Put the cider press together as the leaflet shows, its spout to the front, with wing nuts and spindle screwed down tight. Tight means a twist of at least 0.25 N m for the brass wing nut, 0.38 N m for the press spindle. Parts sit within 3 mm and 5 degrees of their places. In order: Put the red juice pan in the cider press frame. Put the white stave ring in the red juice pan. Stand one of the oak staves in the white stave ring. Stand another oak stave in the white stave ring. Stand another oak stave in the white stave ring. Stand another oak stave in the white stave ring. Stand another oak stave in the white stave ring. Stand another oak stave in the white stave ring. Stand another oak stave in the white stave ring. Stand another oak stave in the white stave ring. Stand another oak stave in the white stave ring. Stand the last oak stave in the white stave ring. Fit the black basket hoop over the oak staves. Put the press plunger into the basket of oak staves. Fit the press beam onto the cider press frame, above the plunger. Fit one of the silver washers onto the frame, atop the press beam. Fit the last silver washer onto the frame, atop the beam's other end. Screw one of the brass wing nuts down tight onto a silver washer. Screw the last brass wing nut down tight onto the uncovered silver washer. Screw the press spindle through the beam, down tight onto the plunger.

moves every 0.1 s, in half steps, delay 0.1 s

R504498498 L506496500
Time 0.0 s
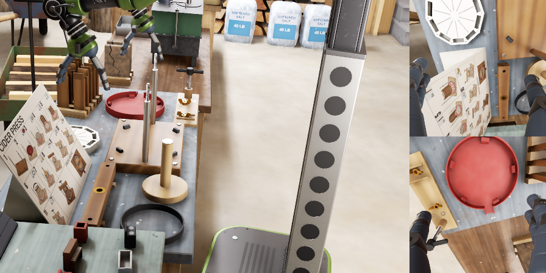C526 R458670756500600500402500520126t500425646i512574647m488574647e520584743 L425659646500600500598500480126t500575645i512426647m488426647e488573635

R503498503500506500500 L508502494500506500500
R504500508500518500500 L509510486502514501500
R507502519502538501500 L517526470503532503500
R510506532502562501500 L524542453503550503500
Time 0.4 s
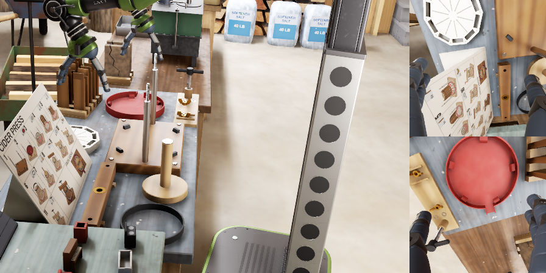C526 R458671757500600500404500529126t500425646i512574647m488574647e520583744 L425661644500600501596501472126t500575645i512426647m488426647e489574634

R515506544502586501500 L535554430503564503500
R520504554502604501500 L545554410500572503500
R530496557500612503500 L559542396500572503500
R542484556500614503500 L577524384499568504500
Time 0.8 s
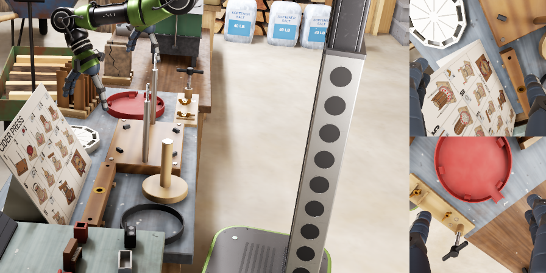C526 R460672766500600502433499574126t500425646i512574647m488574647e526587750 L431670631499600503579503439126t500575645i512426647m488426647e500587629

R553468555499610502500 L595504378499560504500
R567454554499606502500 L612486377497550503500
R575442553497602500500 L622470378496542502500
R581436553497600500500 L626460381494534500500
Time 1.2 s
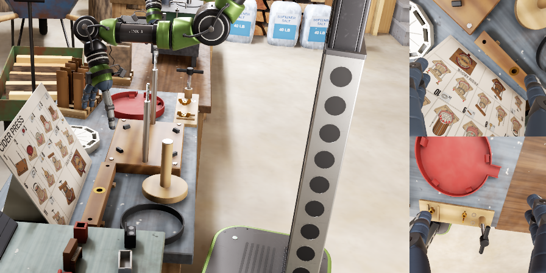C526 R467667774500600502481498598126t500425646i512574647m488574647e539596752 L445670614498600503559504419126t500575645i512426647m488426647e519600624

R583432554497598500500 L628454383494530498500
R584432553500596500500 L629450384495528496500
R584430553500596500500 L625450389497526497500
R584430553500596500500 L618454398497524497500
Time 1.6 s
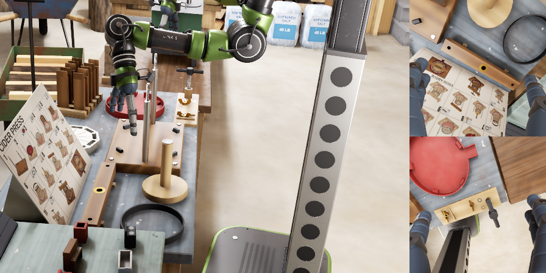C526 R482654784500600500542499591126t500425646i512574647m488574647e559606748 L468662592499600502541502409126t500575645i512426647m488426647e547610619

R582432551500592500500 L599462414497520497500
R576438546500584500500 L574470437497516497500
R561450539500570500500 L548480459
R545462527500552500500 L524490478
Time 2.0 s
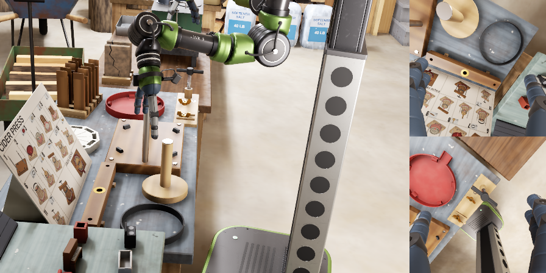C526 R494645791500600500577500564126t500425646i512574647m488574647e568608745 L481657581500600501533501405126t500575645i512426647m488426647e557611620

R529476519500534500500
hold
hold
hold
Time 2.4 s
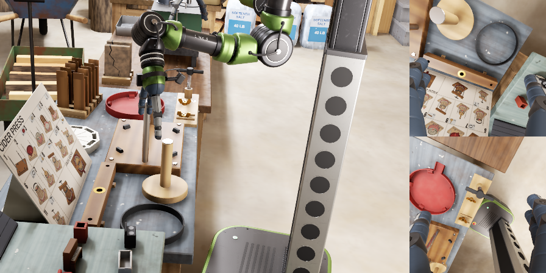C526 R498641794500600500588500548126t500425646i512574647m488574647e572609743 L483656579501600500532500405126t500575645i512426647m488426647e559611621

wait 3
R504498498 L503498500
hold
L504498498
hold
hold
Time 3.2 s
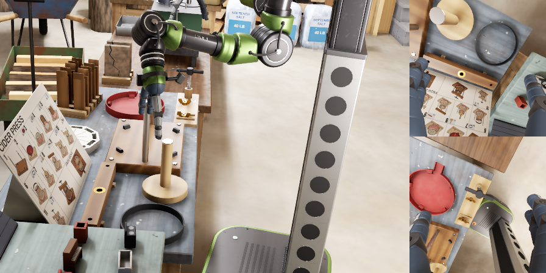C526 R498641794500600500588500547126t500425646i512574647m488574647e572609743 L483656579501600500532500405126t500575645i512426647m488426647e559611621

hold
B500500501
B502500507
B505501519
B509501533
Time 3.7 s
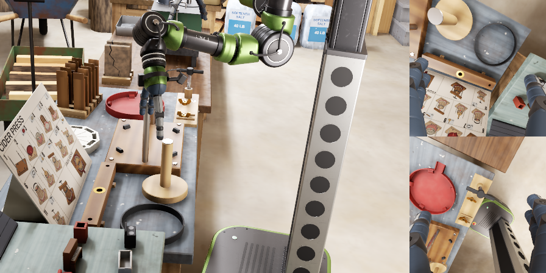C526 R496641793500600500587500549126t500425646i512574647m488574647e571609743 L484656577500600500533500406126t500575645i512426647m488426647e559611620

B512501546
B515502556
B517503564
B519503570
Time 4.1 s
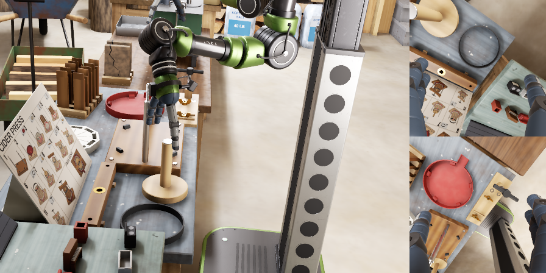C526 R469641774500600500577500563126t500425646i512574647m488574647e551609738 L495656560501600500549500413126t500575645i512426647m488426647e562611615

B519503573
B519503573
B518503570
B517502564
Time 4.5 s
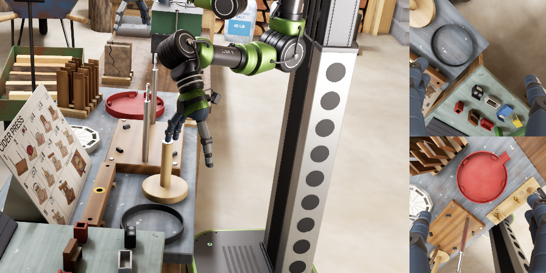C526 R441641744500600500562500579126t500425646i512574647m488574647e529609727 L514656541500600500567500426126t500575645i512426647m488426647e567611610

B514502556
B512502546
B509501534
B505500520
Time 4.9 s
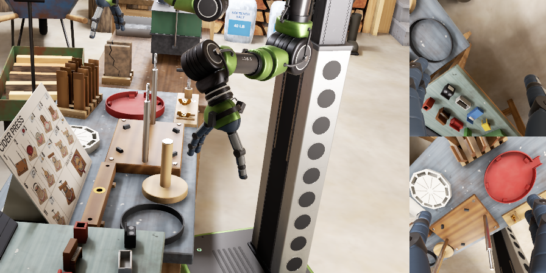C526 R427641722500600500550500587126t500425646i512574647m488574647e517609718 L528656531500600501577500436126t500575645i512426647m488426647e571611607

hold
hold
hold
hold
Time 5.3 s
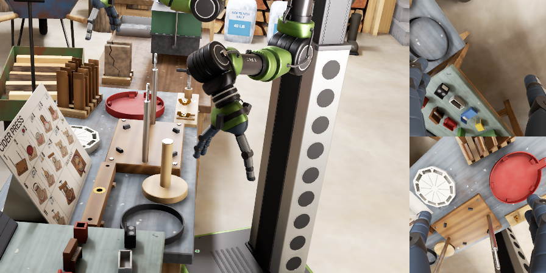C526 R427641720500600500548500587126t500425646i512574647m488574647e516609717 L530656531500600500578500437126t500575645i512426647m488426647e571611607

hold
hold
Rt500497499i500503499m500503499
Rt500489494i500511494m500511494
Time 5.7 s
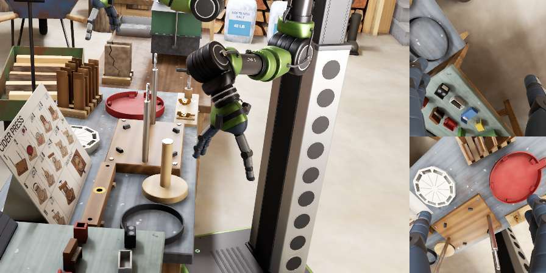C526 R426641720500600500549500587126t500424645i512574647m488574647e516609717 L529656531500600500578500437126t500575645i512426647m488426647e571611607

Rt500480488i500521488m500521488
Rt500477484i500524484m500524484
Rt500482487i500519487m500519487
Rt500490492
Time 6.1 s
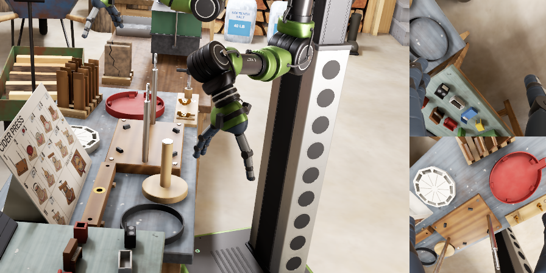C526 R426641720500600500549500587126t500404633i512595634m488595634e516609717 L529656531500600500578500437126t500575645i512426647m488426647e571611607

Rt500496496
hold
Rt500501501i500498501m500498501
R500504506500494500500t500511507i500489506m500489506
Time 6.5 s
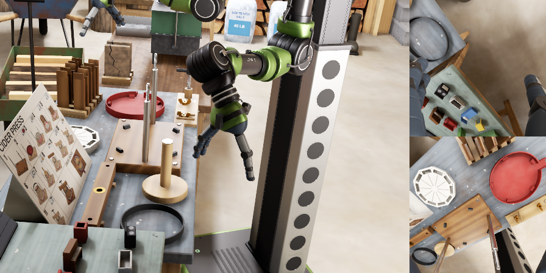C526 R426641720500600500549500587126t500397627i512602629m488602629e516609717 L529656531500600500578500437126t500575645i512426647m488426647e571611607

R497514510503484500500t500513509i500487508m500487508
R486532522506464500500i500489507m500489507
R477552533508444499500t500509506i500489507m500489507
R468570544510424501500t500513509i500487509m500487509
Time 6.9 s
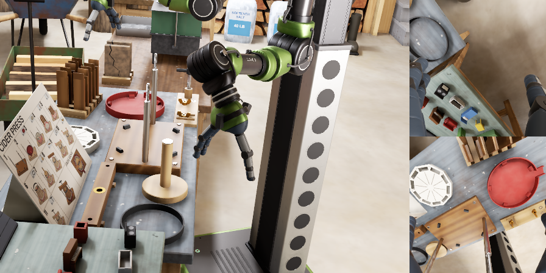C526 R425644722500600502538498593126t500409636i512589637m488589637e514609717 L529656531500600500578500437126t500575645i512426647m488426647e571611607

R462582551513412500500t500512508i500487508m500487508
R461588556516404503500t500512507i500487506m500487506
R462588557518398507500t500513503i500486503m500486503
R465584557519394511500t500513501i500488501m500488501
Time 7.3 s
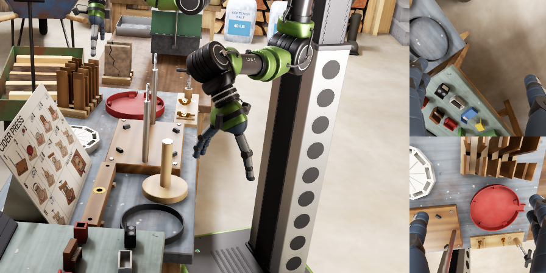C526 R418660732496599510482489598126t500426645i512571647m488571647e500604722 L529656531500600500578500437126t500575645i512426647m488426647e571611607

R469576558521390512500t500512500i500488500m500488500
R478562557520388514500t500511500i500489500m500489500
R488546558517384511500t500512500i500489500m500489500
R495530556514384509500t500512500i500488500m500488500
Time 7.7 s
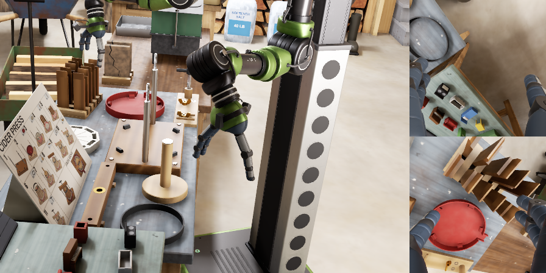C526 R413671741482597514435478573101t500439646i512558647m488558647e495602723 L529656531500600500578500437126t500575645i512426647m488426647e571611607

R503516552510386503500t500512500i500489500m500489500
R508506549505386497500t500512500i500488500m500488500
R514496546505386488500t500512500i500488500m500488500
R519486542504384483500t500512500i500488500m500488500
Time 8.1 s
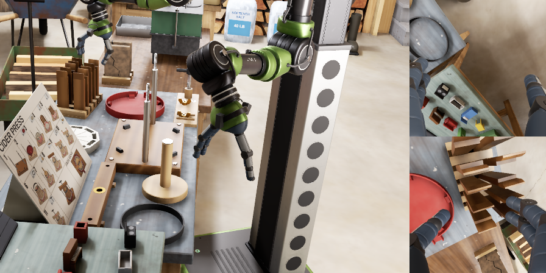C526 R413674751475597502404475509069t500456646i512542647m488542647e491600726 L529656531500600500578500437126t500575645i512426647m488426647e571611607

R525476542507380477500t500512500i500488500m500488500
R532470540509376477500t500512500i500488500m500488500
R537464539512374479500t500512500i500488500m500488500
R541462538514372483500t500503500i500498500m500498500
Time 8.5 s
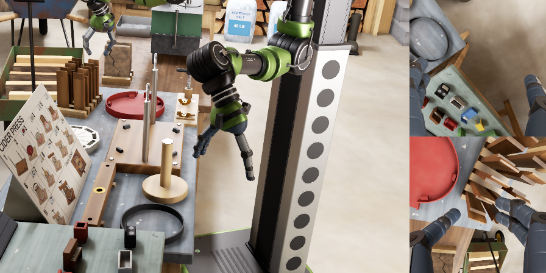C526 R416670757487599493414485451044t500469646i512530647m488530647e490599727 L529656531500600500578500437126t500575645i512426647m488426647e571611607

R544460537515372489500t500510497i500492498m500492498
R546460539514370493500t500505500i500495500m500495500
R547460540512370495500t500509498i500493499m500493499
R546464542511370496500t500498501i500501501m500501501
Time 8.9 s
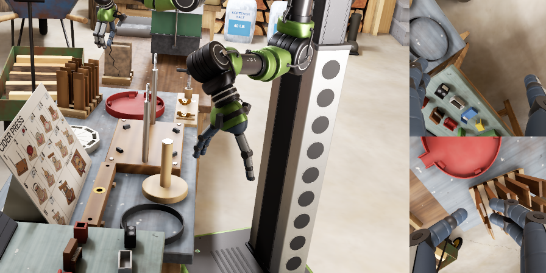C526 R424664764498600495477494403026t500479645i512522646m488522646e503605723 L529656531500600500578500437126t500575645i512426647m488426647e571611607

R546468542510370501500t500504499i500497499m500497499
R543486539509376502500t500512496i500490497m500490497
R540508536507388504500t500500501i500499500m500499500
R531526529506414502500t500495502
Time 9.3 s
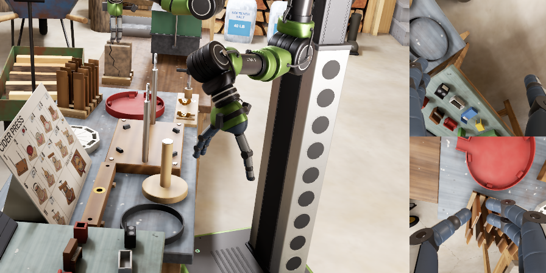C526 R431661770501600498546498411013t500486643i512516645m488516645e517609720 L529656531500600500578500437126t500575645i512426647m488426647e571611607

R520536520503446503500
R511530512503472503500
R506520505502488501500
hold
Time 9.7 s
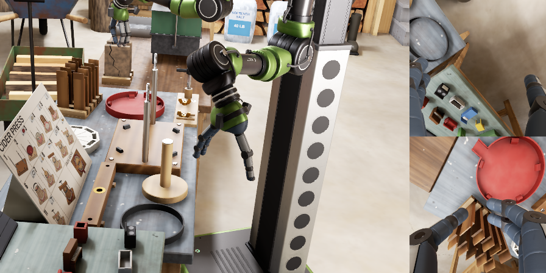C526 R433666773500600500566500425025t500478645i512521646m488521646e521610719 L529656531500600500578500437126t500575645i512426647m488426647e571611607

hold
hold
hold
R503502500 L503504500
R501512498e500514500 L503514500e500514500
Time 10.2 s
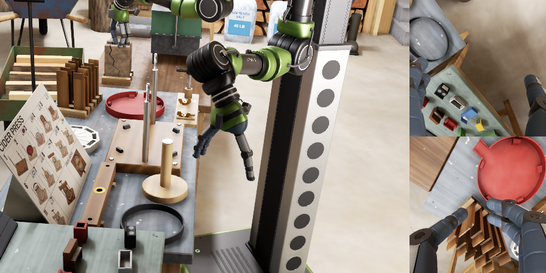C526 R433666773500600500567500426025t500478645i512521646m488521646e521610719 L529656531500600500578500437126t500575645i512426647m488426647e571611607

R501528498e500530500 L503528500e500530500
R503542500e500546500 L502542501e500546500
R503556500e500552500 L502556501e500552500
R502564501e500554500 L502564501e500554500
